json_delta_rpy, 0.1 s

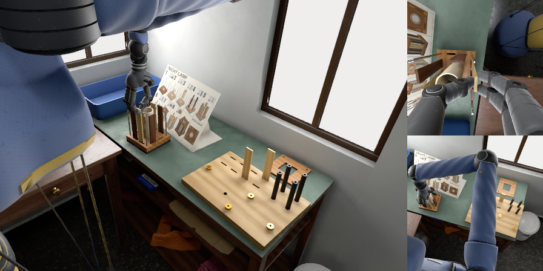R 614 162 975, -8 2 -100, -99 14 8, 0, tips 0 -11 176, 15 11 178, -15 12 177. Camera -178 -670 1611, 70 44 -56, 56 -83 5

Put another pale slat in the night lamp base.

{"arm": {"position": {"x": 1.0, "y": -0.3, "z": -1.1}}}
